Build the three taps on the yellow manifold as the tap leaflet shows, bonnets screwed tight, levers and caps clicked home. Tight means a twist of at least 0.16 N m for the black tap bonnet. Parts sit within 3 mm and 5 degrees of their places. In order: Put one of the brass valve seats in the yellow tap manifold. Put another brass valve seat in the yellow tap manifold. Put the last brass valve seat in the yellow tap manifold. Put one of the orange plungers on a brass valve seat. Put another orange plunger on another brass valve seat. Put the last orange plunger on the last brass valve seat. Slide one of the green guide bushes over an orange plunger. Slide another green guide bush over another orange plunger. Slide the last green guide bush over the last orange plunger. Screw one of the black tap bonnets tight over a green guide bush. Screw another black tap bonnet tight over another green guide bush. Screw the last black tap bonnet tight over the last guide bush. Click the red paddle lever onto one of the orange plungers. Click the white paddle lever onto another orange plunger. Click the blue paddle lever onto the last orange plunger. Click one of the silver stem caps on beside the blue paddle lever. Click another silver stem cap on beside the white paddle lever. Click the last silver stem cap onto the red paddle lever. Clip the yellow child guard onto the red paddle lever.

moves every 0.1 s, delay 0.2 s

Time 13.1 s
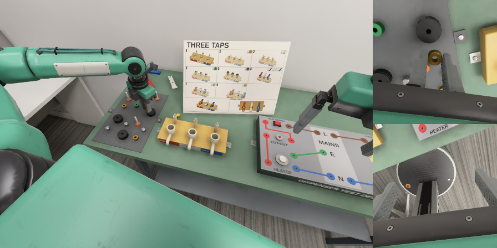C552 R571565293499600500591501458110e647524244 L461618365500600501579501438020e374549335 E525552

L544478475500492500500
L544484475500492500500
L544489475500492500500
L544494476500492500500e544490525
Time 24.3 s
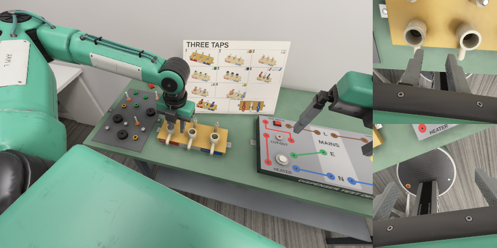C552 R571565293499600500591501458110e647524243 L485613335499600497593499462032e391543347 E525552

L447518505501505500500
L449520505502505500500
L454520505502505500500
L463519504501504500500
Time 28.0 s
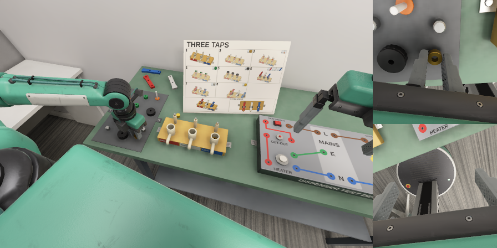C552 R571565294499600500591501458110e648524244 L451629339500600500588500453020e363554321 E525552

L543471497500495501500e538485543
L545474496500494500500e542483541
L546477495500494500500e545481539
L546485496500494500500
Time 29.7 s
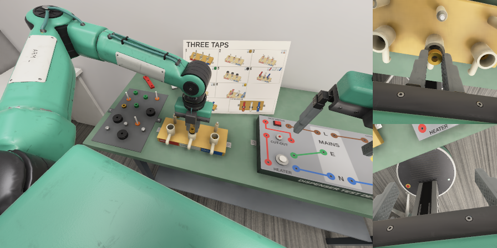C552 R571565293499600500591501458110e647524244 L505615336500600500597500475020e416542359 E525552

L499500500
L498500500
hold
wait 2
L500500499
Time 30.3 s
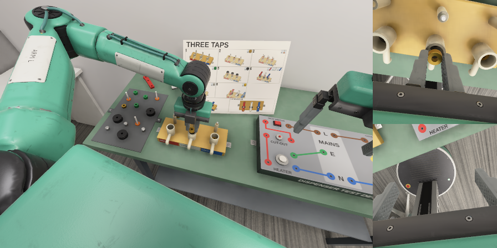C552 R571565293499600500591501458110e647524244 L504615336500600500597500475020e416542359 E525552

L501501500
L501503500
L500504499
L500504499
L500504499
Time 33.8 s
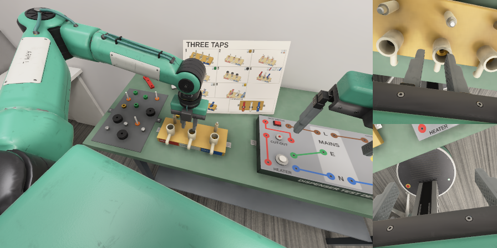C552 R571565293499600500591501458110e647524244 L499613340500600500597500475032e408542356 E525552

L457493524e453501476
L455497526e456503474
L456501526e460507474
L456506526
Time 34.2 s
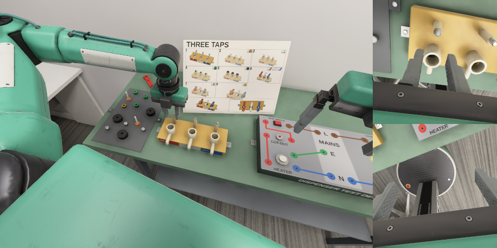C552 R571565293499600500591501458110e647524244 L481610351500600499597500475032e389543346 E525552

L456510526
L456513526
L456515526501500500500
L456517526
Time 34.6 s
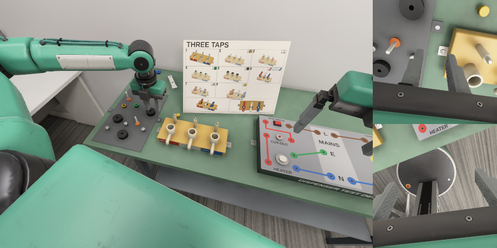C552 R571565293499600500591501458110e647524244 L461614362500600499597500475032e374548334 E525552

L455517526
L456517526
L457517526
L460515524
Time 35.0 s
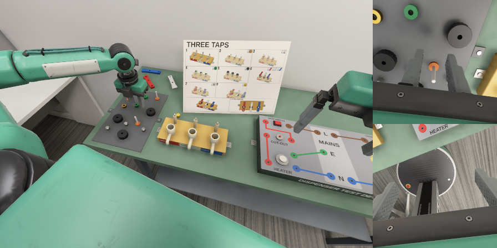C552 R571565293499600500591501458110e648524244 L442622374500600500597500475032e365553324 E525552

L465512520
L473509515
L483505509
L492502504500500500500
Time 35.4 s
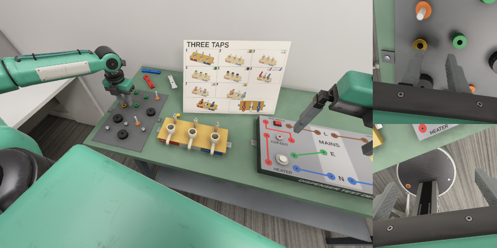C552 R571565293499600500591501458110e648524244 L427628383500600500597500475032e362554319 E525552

hold
hold
hold
hold
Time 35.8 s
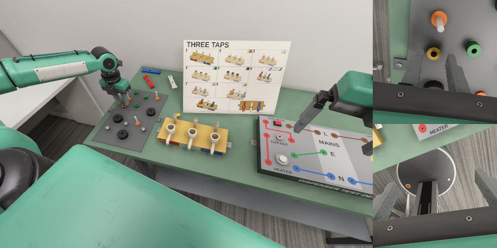C552 R571565293499600500591501458110e648524244 L424629384500600500597500475032e361555319 E525552

L500499499
hold
L500502499
L500504498
L500506498
L500506499
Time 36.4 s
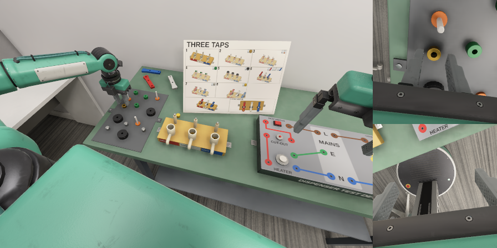C552 R571565293499600500591501458110e648524244 L424630384500600500597500475032e361555319 E525552

L500505499
L500503499
hold
hold
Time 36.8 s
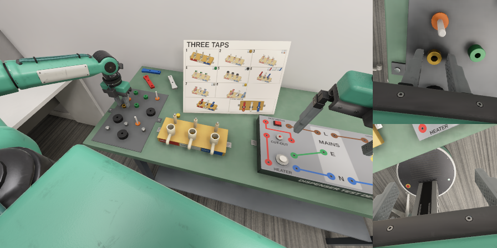C552 R571565293499600500591501458110e648524244 L424633384500600500597500475032e362555319 E525552

L500499498500500500486
Le500497502
hold
L501498499501500500497
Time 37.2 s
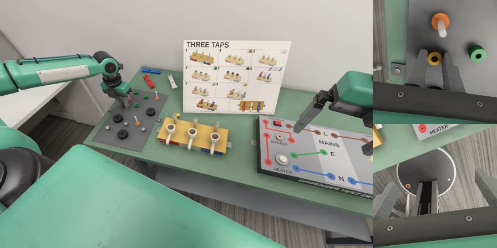C552 R571565293499600500591501458110e648524244 L424634384500600499597500474020e362555319 E525552

L501499499
hold
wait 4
L501498499
hold
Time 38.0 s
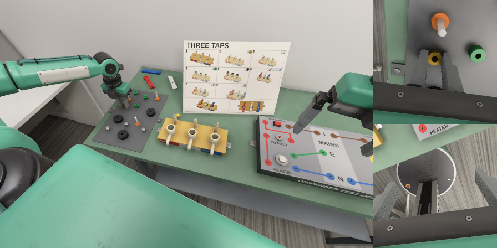C552 R571565293499600500591501458110e648524244 L424634384500600500597500474019e362555319 E525552

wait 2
L505494496
L510488492
L517483486
L525480480
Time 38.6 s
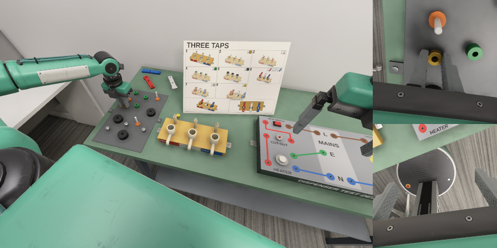C552 R571565293499600500591501458110e648524244 L426632383500600500597500474019e362555319 E525552

L533479476
L538480472
Re499501501 L541481470e512492517
L541482469499500500500
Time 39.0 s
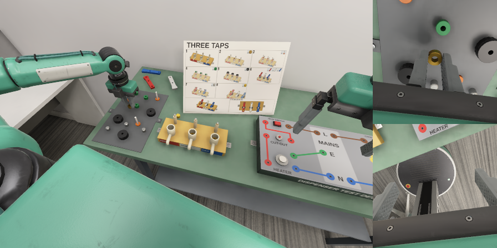C552 R571565293499600500591501458110e648524244 L439624374500600501597500475019e363554322 E525552

L541483470
L541485470
L541488469e524490525
L540490470500500500500
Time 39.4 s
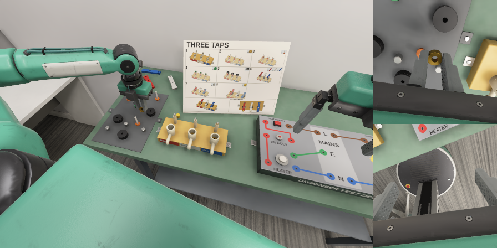C552 R571565293499600500591501458110e647524244 L457616361500600500597500475019e370550330 E525552

L540493470
L540496471
L535499474
L529502478
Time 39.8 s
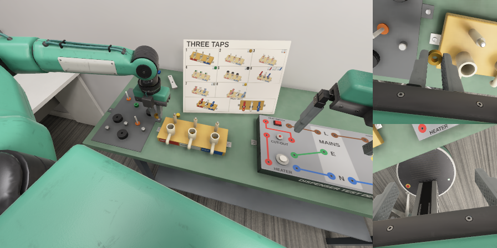C552 R571564293499600500591501458110e647524244 L475613349500600500597500475019e383545342 E525552

L520503485e524496515
L512502490
L505501495
hold
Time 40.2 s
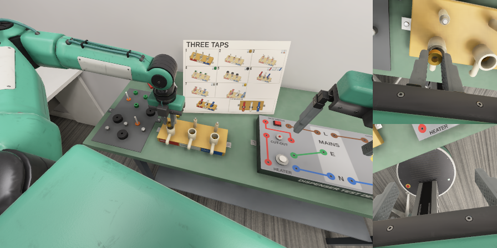C552 R571565293499600500591501458110e647524244 L484615342500600500597500475019e393545349 E525552

hold
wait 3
L499500499
L498502500
L498503500
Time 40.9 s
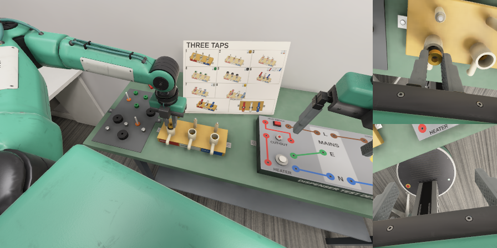C552 R571565293499600500591501458110e647524244 L484615342500600500597500475019e393545349 E525552

L499503500
L500503499
L500503499
L500503499
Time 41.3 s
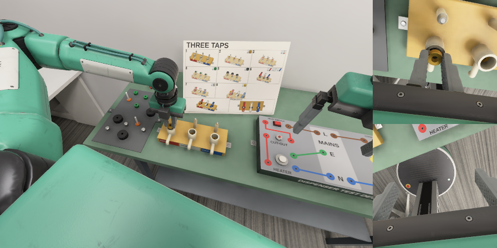C552 R571565293499600500591501458110e647524244 L484617342500600500597500475019e393546349 E525552

L500503499
hold
hold
hold
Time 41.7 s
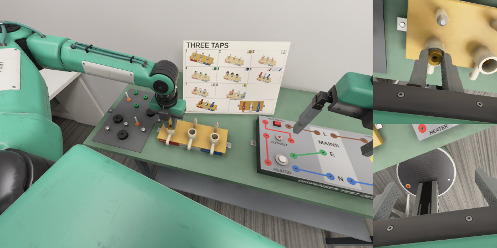C552 R571565293499600500591501458110e647524244 L484619342500600500597500475019e393547349 E525552

L500499499500500500510
hold
hold
hold
L497495500
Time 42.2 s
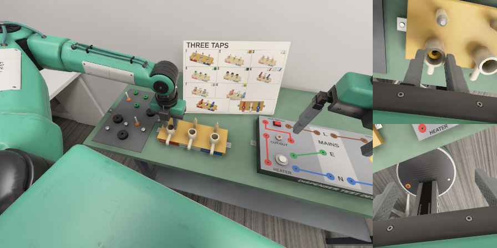C552 R571565293499600500591501458110e647524244 L484619342500600500597500475029e393547349 E525552

L493487501
L485485505500500500490
L476489509
L466496513
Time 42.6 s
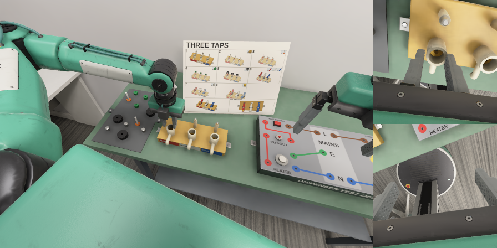C552 R571565293499600500591501458110e647524243 L482615343500600500597500475029e389546346 E525552

L459501516
L454505518
L453508519
L457509517
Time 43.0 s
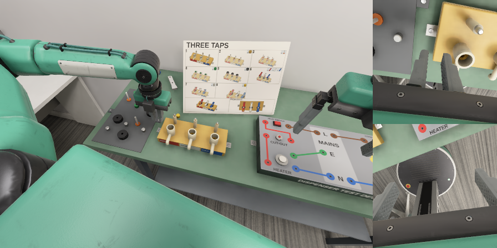C552 R571565293499600500591501458110e647524244 L467614349500600500597500475019e373549333 E525552

L463509515
L472507511
L482504507
L491502503
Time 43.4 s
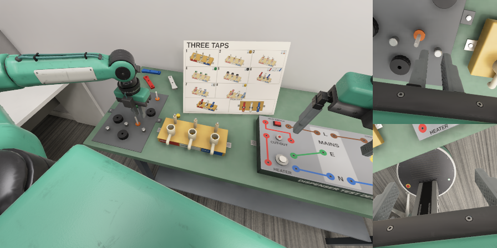C552 R571565294499600500591501458110e648524244 L449619357500600499597500475019e363553321 E525552

L497500501
hold
hold
hold
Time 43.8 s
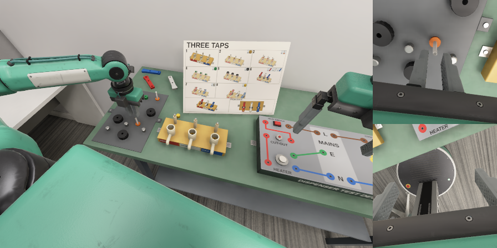C552 R571565294499600500591501458110e648524244 L445620358500600500597500475019e362553319 E525552

L501505498
L501510498
L501513499
L501514499
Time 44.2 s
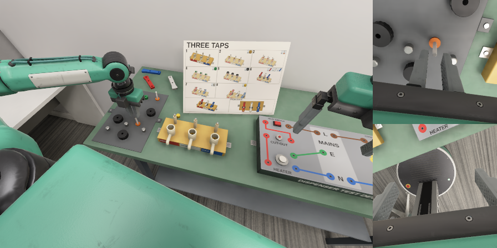C552 R571565294499600500591501458110e648524244 L445622358500600500597500475019e362554320 E525552

L501511499
L500506499
L500502499
hold
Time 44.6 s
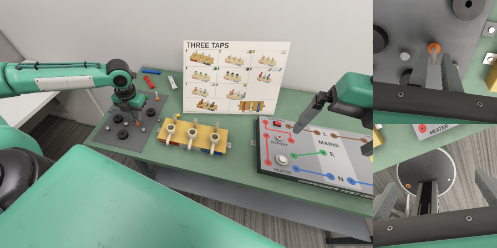C552 R571565294499600500591501458110e647524244 L446627358500600500597500475019e363554321 E525552

hold
L501499499500500500481
hold
hold
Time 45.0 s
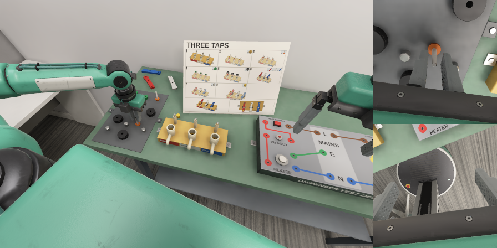C552 R571565294499600500591501458110e648524244 L446627358500600500597500475009e363554321 E525552

hold
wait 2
L504492497
L510484495
L520477492e511492513
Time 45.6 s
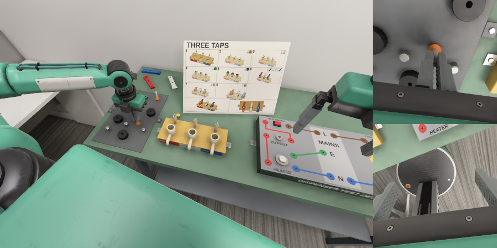C552 R571565294499600500591501458110e648524244 L446626358500600499597500475005e363554321 E525552

L529474489e517487521
L538473486
L545474483
L547476482500500500500
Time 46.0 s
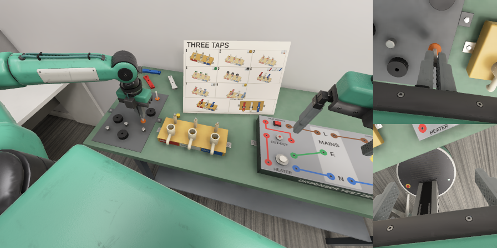C552 R571565294499600500591501458110e647524244 L458615354500600500597500475005e369549329 E525552

L547478482
L547483483
L547487483e549484531
L547492483e550483528
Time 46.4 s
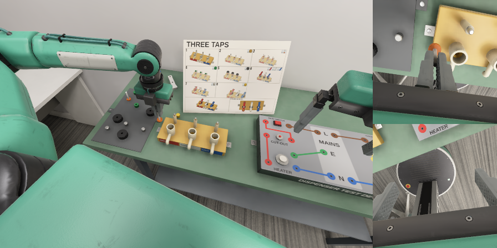C552 R571565293499600500591501458110e647524244 L478606347500600500597500475005e386543344 E525552

L548496482
L547500482
L547502483
L546504483
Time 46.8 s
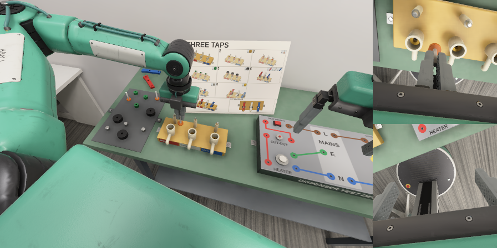C552 R571565293499600500591501458110e647524244 L499605340500600500597500475005e408537355 E525552

L545505484e556498512
L540506485e550498508
L533506487
L523504491
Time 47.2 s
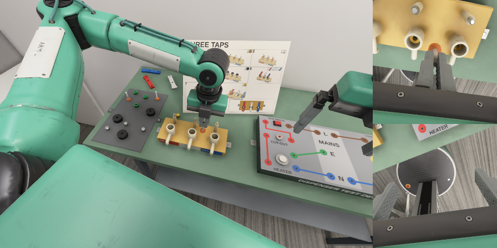C552 R571565293499600500591501458110e647524243 L518607333500600500597500475005e431536361 E525552

L513502495
L505501497
hold
L499499500
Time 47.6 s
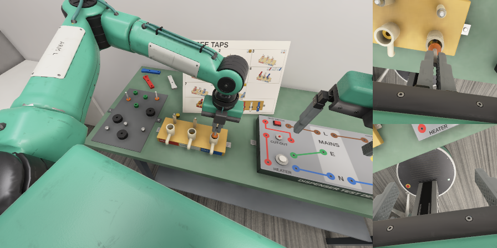C552 R571565293499600500591501458110e647524243 L525609331500600499597500475005e439537362 E525552

hold
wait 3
L498499500
hold
hold
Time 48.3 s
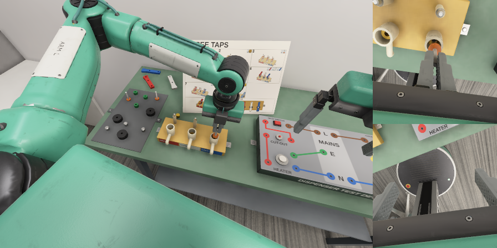C552 R571565293499600500591501458110e647524243 L525609331500600499597500475005e439537362 E525552

hold
L499500499
L499501500
L499502500
L499503500
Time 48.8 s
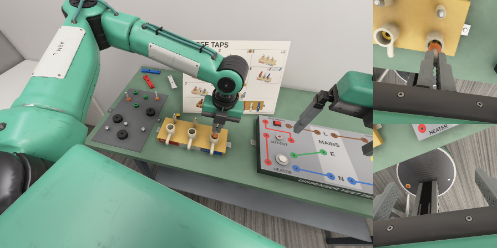C552 R571565293499600500591501458110e647524243 L525609331500600499597500475005e439537362 E525552

L499504499
L499505499
L500505499
L499505499
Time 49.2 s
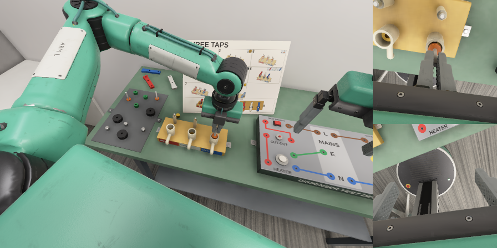C552 R571565293499600500591501458110e647524243 L525611331500600499597500475005e439538362 E525552

L499505500
L499505500
L499504499
L499504499
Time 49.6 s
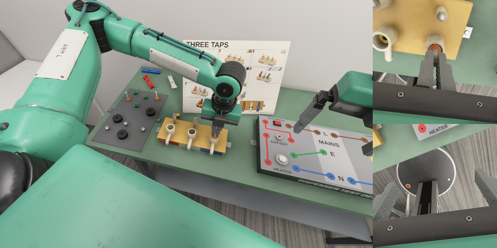C552 R571565293499600500591501458110e647524243 L525613331500600499597500475005e439540362 E525552

L500504499
hold
hold
hold
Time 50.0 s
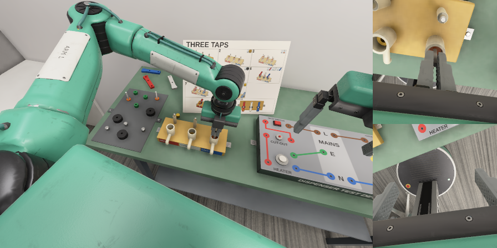C552 R571565293499600500591501458110e647524243 L525615331500600499597500475005e440541363 E525552

L499499499501500500512
hold
hold
hold
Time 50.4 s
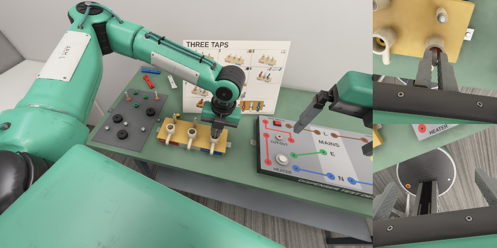C552 R571565293499600500591501458110e647524243 L525615331500600500597500475017e440541363 E525552

L499495500
L499486499
L497480501
L494480504
L488483511
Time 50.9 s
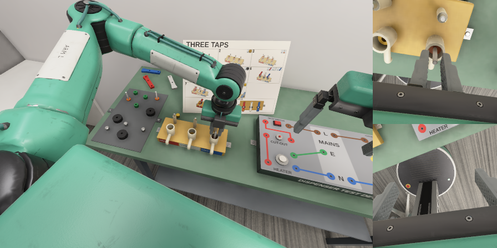C552 R571565293499600500591501458110e647524243 L525611331500600500597500475017e439538362 E525552

L480487520e473494496
L472492528e463499495
L467497534e460502493
L463501538
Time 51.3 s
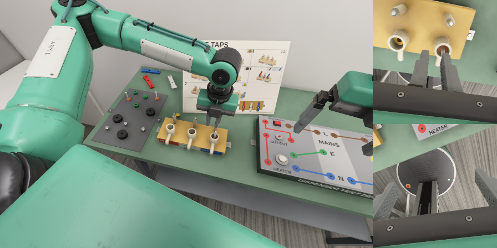C552 R571565293499600500591501458110e647524243 L519605338500600500597500475017e427536360 E525552

L462504538
L462506539
L463508539500500500500
L463510539e470509488
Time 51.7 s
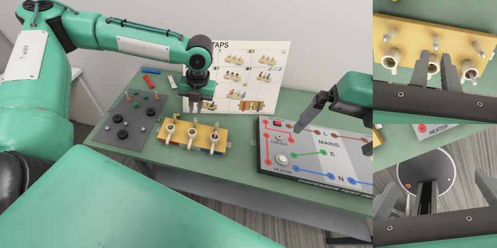C552 R571565293499600500591501458110e647524243 L503606354500600500597500475017e409540356 E525552

L463512538e473507488
L463512538e477509489
L463512538e478509489
L463512539e481509490
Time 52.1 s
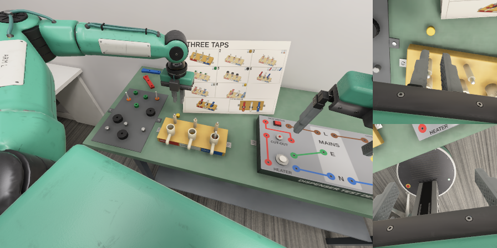C552 R571565293499600500591501458110e647524243 L487611371500600500597500475017e396544350 E525552

L463512538e486508492
L466510535e490506494
L471508531e492504495
L479505523
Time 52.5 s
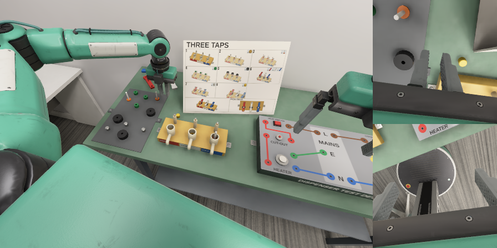C552 R571565293499600500591501458110e647524243 L471617388500600499597500475017e388547346 E525552

L486503514
L492501507
hold
hold
